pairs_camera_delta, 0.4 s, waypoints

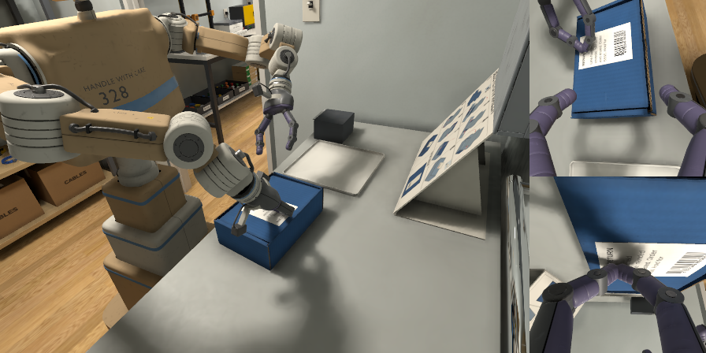R 34 73 686, 44 35 83, -80 -27 54, 0, tips 0 -6 144, 0 4 146. L 23 -74 784, -11 97 -19, -71 6 70, 84, tips 0 50 146, 0 -50 147. Base. Camera 525, -8 -83 -54

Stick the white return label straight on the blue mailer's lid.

R: position x=-19 y=-14 z=+7 rotation rx=-0.1 ry=-0.1 rz=+0.4 thumb thumb_x=+0 thumb_y=+23 thumb_z=-14 index index_x=+0 index_y=-35 index_z=-25 | L: position x=+86 y=-59 z=+36 rotation rx=+6.5 ry=-2.4 rz=+1.0 grip=+1 thumb thumb_x=+0 thumb_y=+0 thumb_z=+0 index index_x=+0 index_y=+0 index_z=+0 | base forward=+0 left=+0 turn_left=+0.0
